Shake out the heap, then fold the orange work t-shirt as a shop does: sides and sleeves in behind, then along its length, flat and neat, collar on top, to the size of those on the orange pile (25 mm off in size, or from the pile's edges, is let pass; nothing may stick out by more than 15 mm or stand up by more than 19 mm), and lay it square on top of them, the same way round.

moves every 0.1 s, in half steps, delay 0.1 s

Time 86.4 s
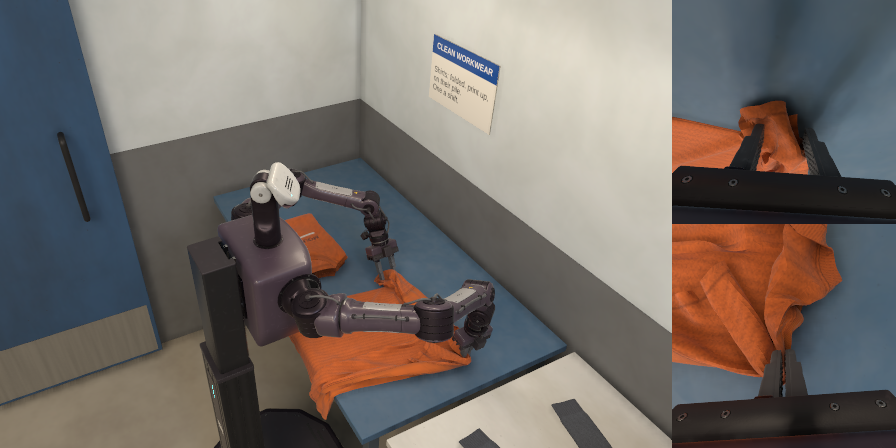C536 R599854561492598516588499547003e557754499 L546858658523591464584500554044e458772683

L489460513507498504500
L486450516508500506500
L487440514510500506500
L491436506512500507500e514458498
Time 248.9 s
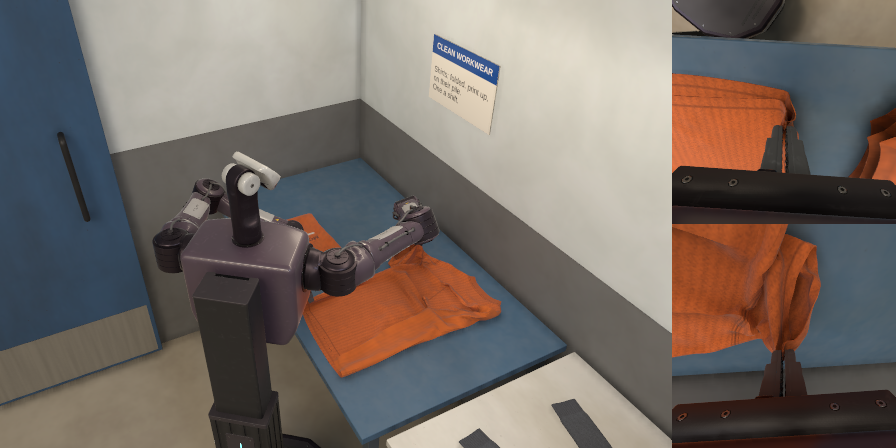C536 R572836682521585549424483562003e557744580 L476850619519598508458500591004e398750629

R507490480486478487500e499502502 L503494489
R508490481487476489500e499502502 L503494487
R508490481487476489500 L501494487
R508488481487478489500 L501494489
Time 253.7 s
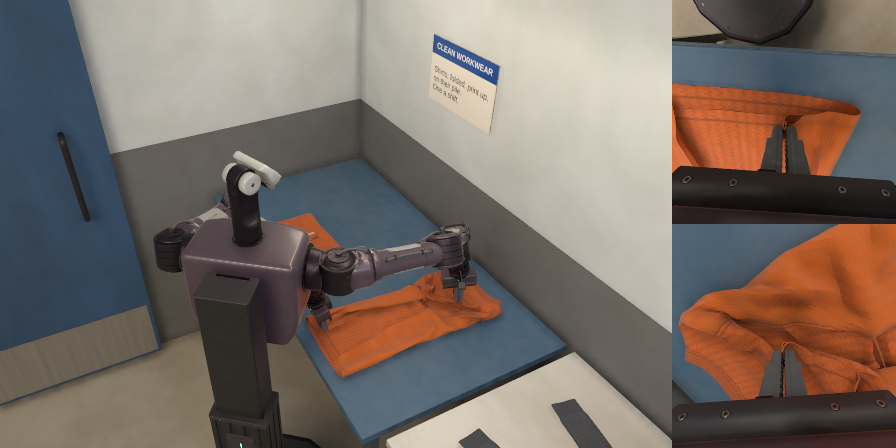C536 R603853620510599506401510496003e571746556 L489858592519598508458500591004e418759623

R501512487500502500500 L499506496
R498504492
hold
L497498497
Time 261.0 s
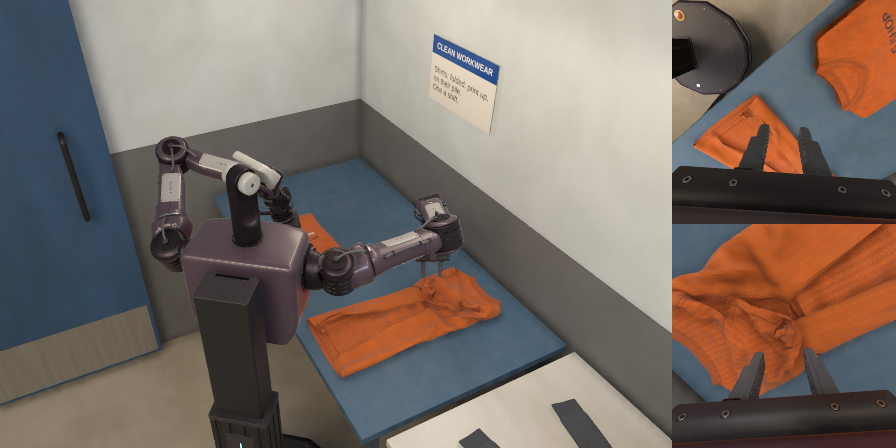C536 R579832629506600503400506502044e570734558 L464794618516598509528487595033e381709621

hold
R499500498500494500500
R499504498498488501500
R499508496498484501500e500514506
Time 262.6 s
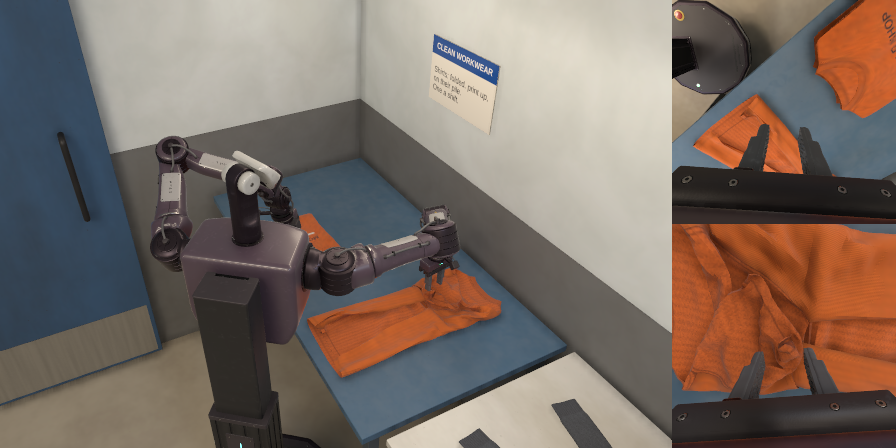C536 R582844628500600500420500439044e569741561 L464794618516598509528487595033e381709621

R498530499500496500500
R498528499
R498524499
R497518497
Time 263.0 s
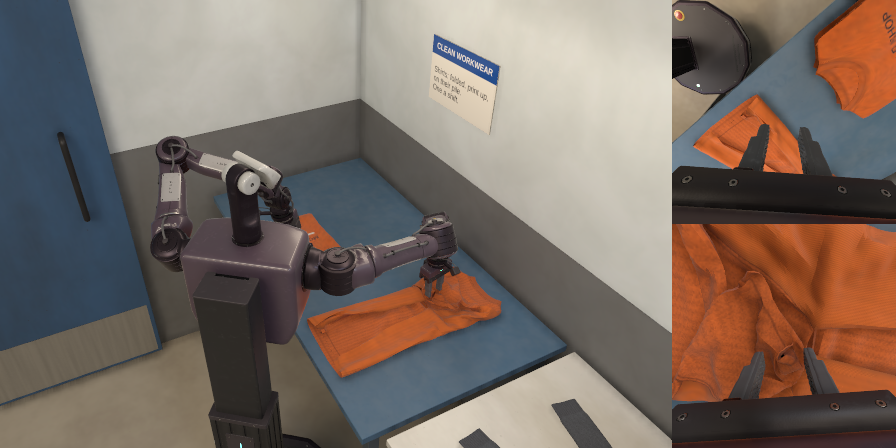C536 R582851628500600499423499437044e568744563 L464794618516598509528487595033e381709621

R498510499
R498504499
hold
hold
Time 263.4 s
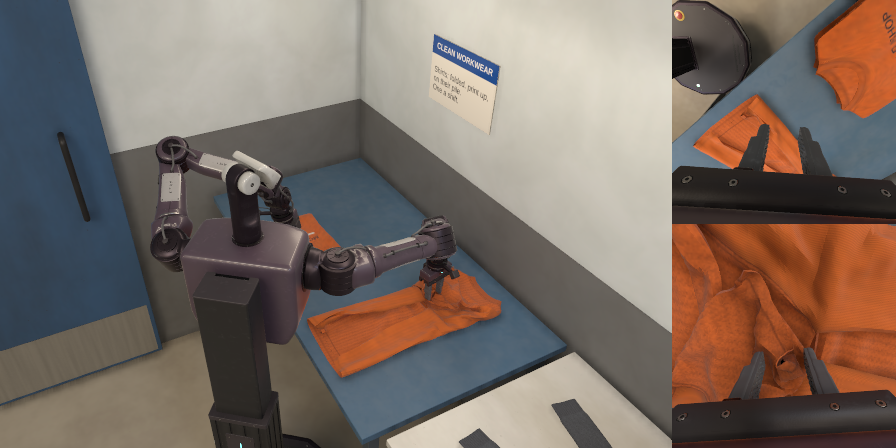C536 R582853628500600500422499437044e568746564 L464794618516598509528487595033e381709621

R498496499500500500460
R498496499500500500460
R497498497500500500460
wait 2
R498496499499500498468
hold
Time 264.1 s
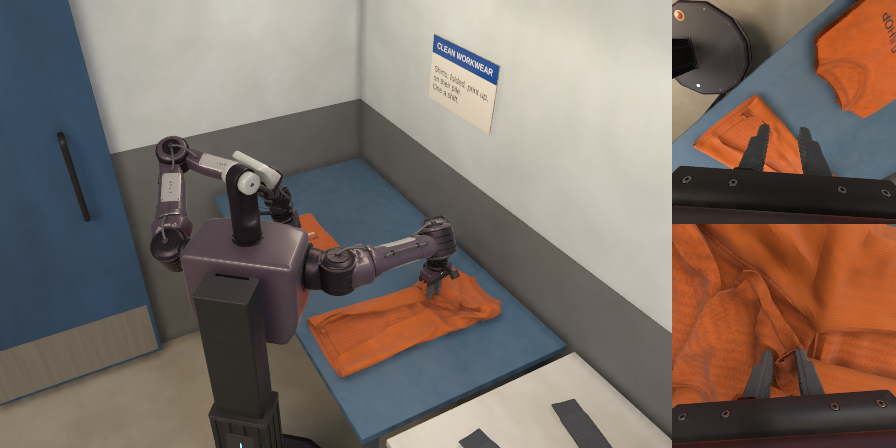C536 R582853627500600500422499437018e568746564 L464794618515598509528487595033e381709621

R498498499
hold
hold
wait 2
R495494495502502499500
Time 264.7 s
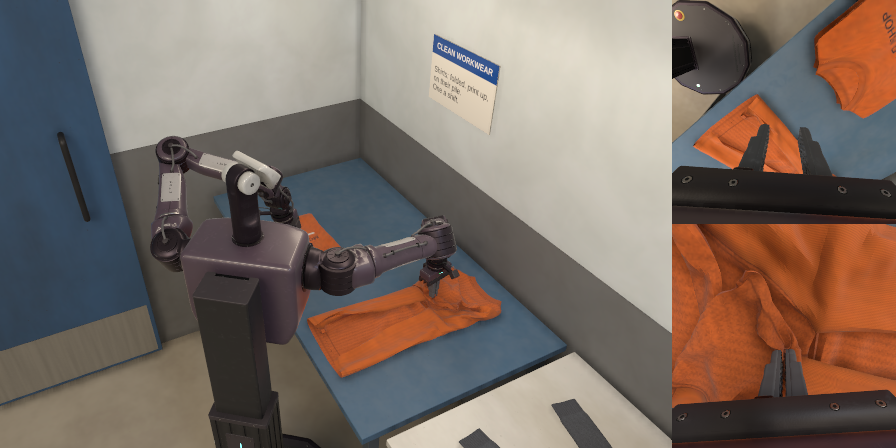C536 R582853628500600499422500437003e568746565 L464794618515598509528487595033e381709621

R494490491502504499500
R491488488501506502500
R490486486501508502500
R487482483500510500500
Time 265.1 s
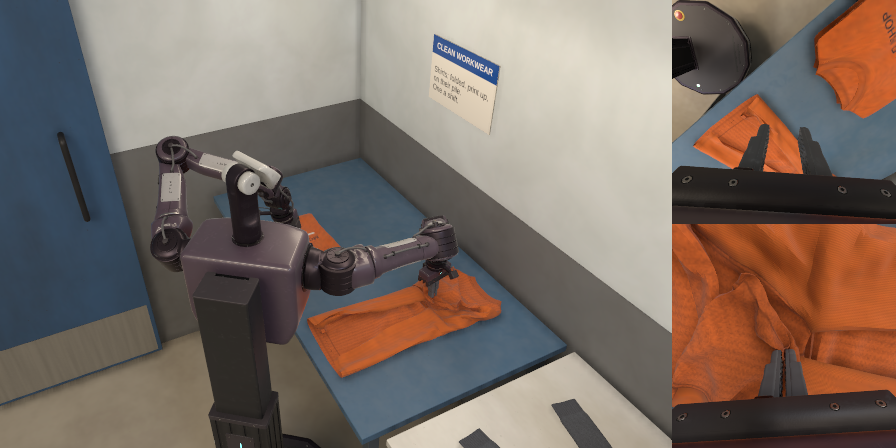C536 R581852626500600500421500439003e569745562 L464794618516598509528487595033e381709621

R485482481500512500500
R482494480500514500500
R482504478500514500500
R480508478500514500500
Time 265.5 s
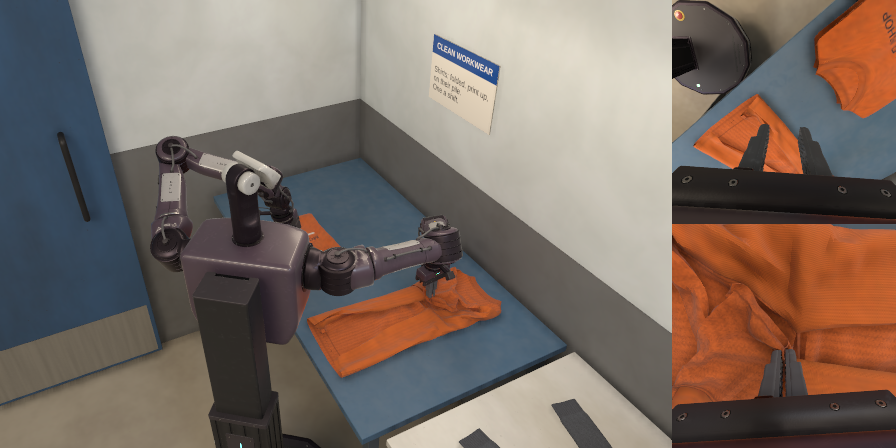C536 R579850623500600500415500447003e571744557 L464794618516598509528487595033e381709621

R480510478500514500500
R482508480500512500500
R485504483500510500500
R488504487500508500500
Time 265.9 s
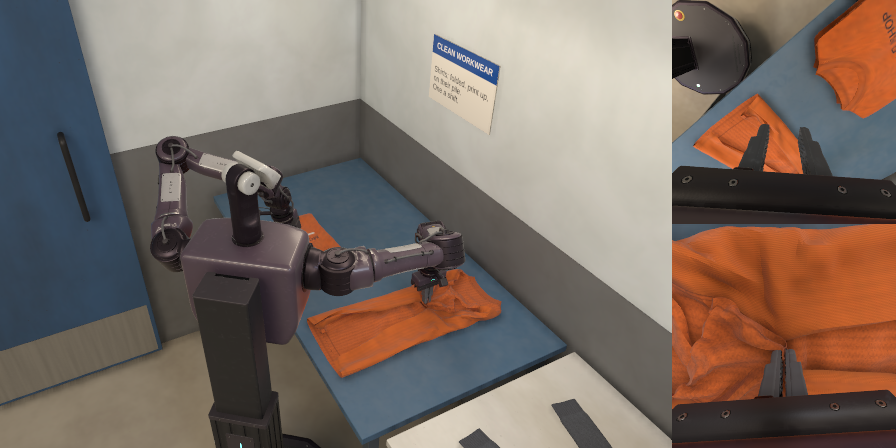C536 R575852618500600500410500455003e572745553 L464794618516598508528487595033e381709621

R491502490500506500500
R494500493500504500500
hold
hold
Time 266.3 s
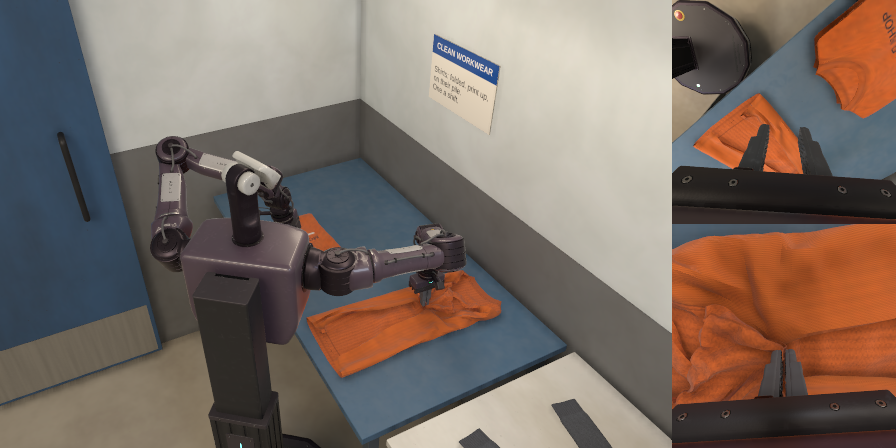C536 R573853616500600500408500460003e573745552 L464794618516598509528487595033e381709621

hold
R498506499
R500512500
R501516502
R501514502
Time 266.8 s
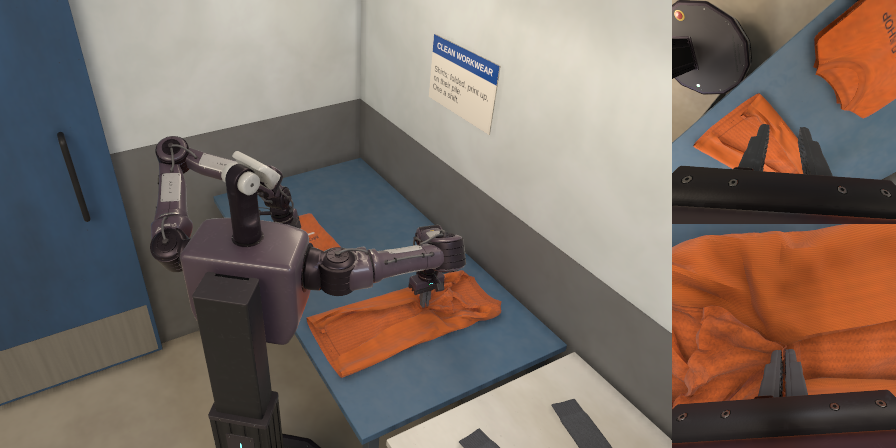C536 R574855616500600500408500460003e572746552 L464794618516598509528487595033e381709621

R499508498
hold
hold
hold
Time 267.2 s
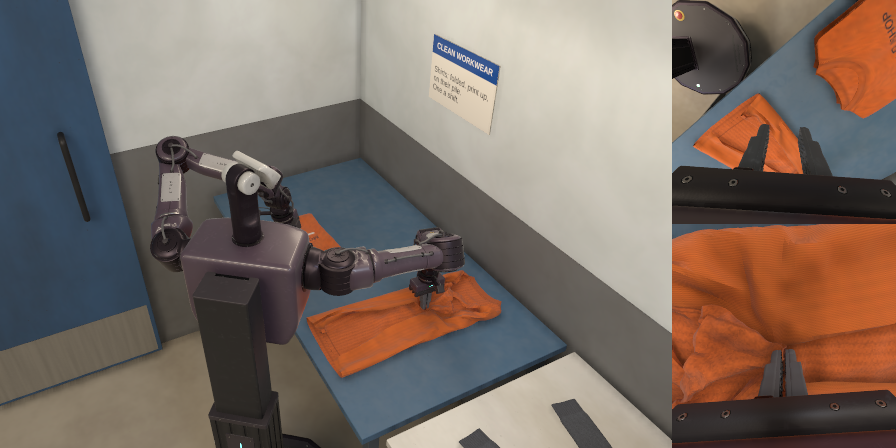C536 R574857617500600500408500460003e572747553 L464794618516598509528487595033e381709621

hold
R498498499500500500524
hold
hold
hold
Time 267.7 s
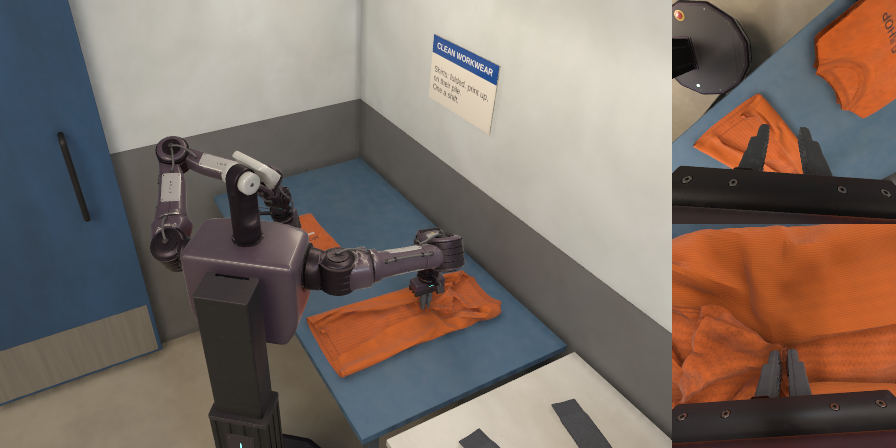C536 R574857617500600500408500460015e572747553 L464794618515598509528487595033e381709621

hold
hold
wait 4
R498486499
R498472499
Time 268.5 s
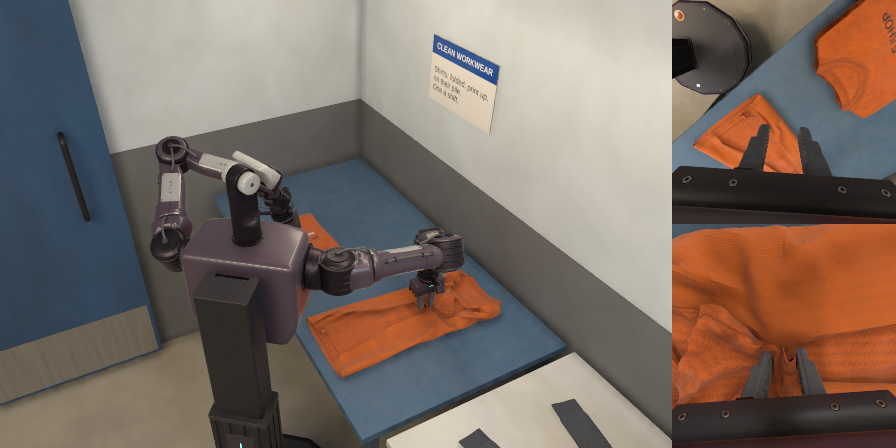C536 R574857617500600500408500460027e572747553 L464794618515598509528487595033e381709621

R498456499
R498444499
R497434503
R493428512499500498500
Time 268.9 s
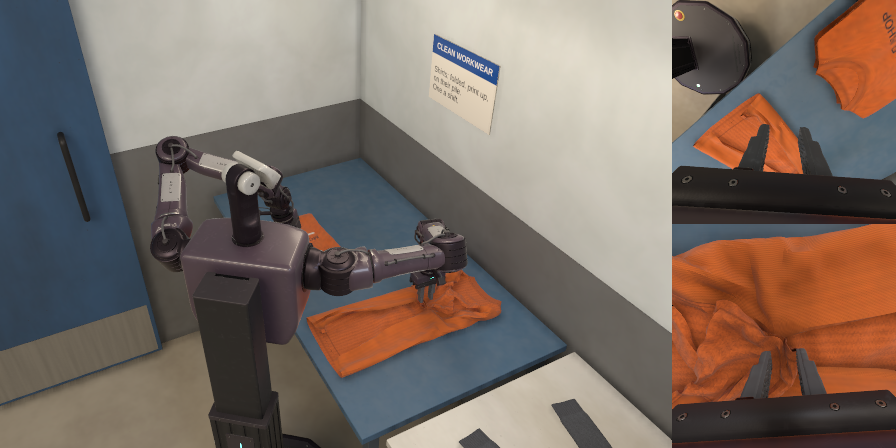C536 R574846617500600501408500460027e573744550 L464794618515598509528487595033e381709621

R490428523501502496500
R484432533501502496500
R483432538501502496500e490474532
R485434537503502495500e488468532
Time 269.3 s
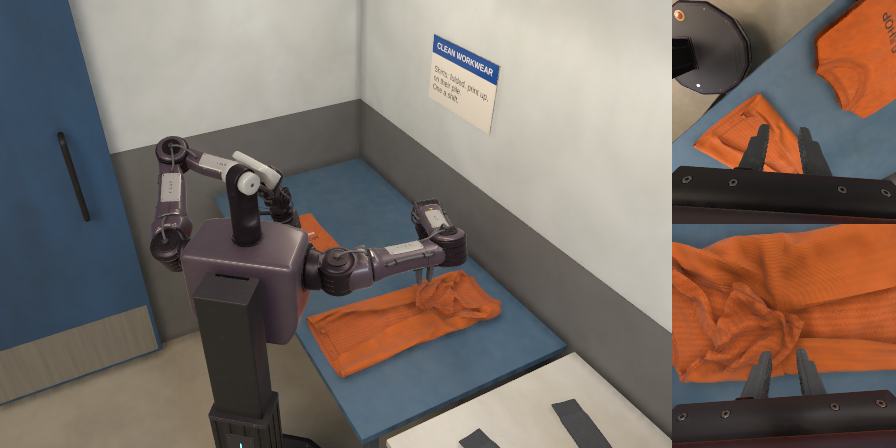C536 R572831623502600501408503461027e573740551 L464794618515598509528487595033e381709621

R484432535503502495500e486464533
R482432536503502495500e482462536
R482434536503504495500e479460539
R484434535501504496500e477458537
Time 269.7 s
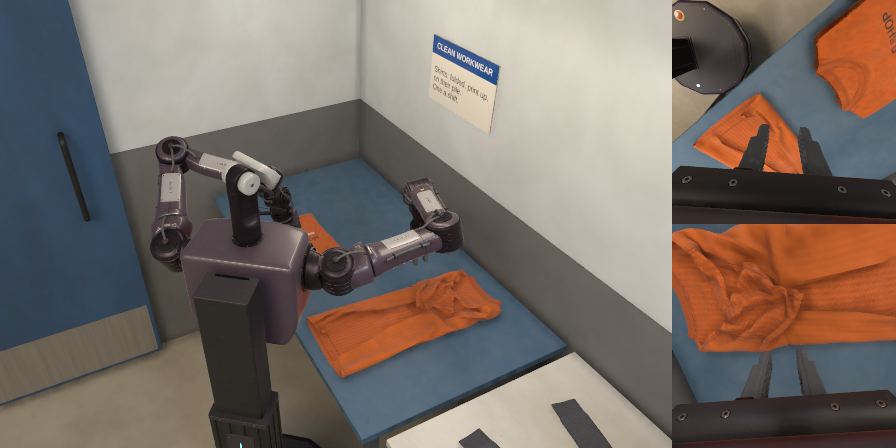C536 R569816632506600504408507463027e570732556 L464794618515598509528487595033e381709621

R486438533501502496500e474456536
R487448528e476462527
R490460519501500498500
R493472512501502498500
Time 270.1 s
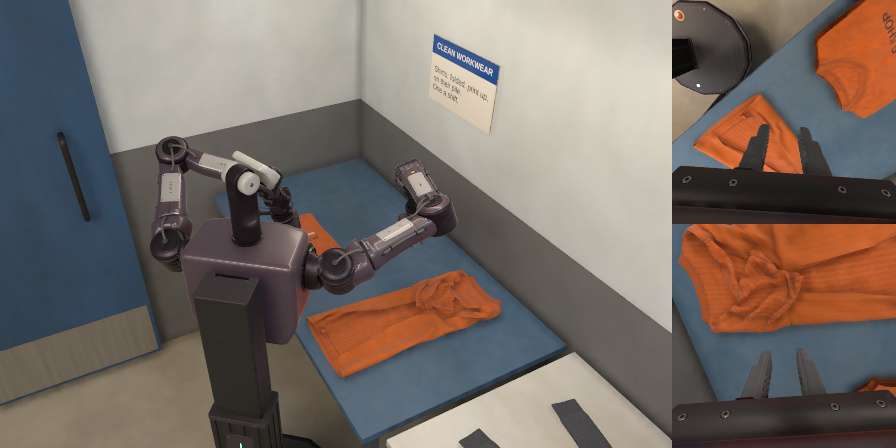C536 R566804639508600504407509464027e565723562 L464794618516598508528487595033e381709621

R495486505
hold
hold
hold
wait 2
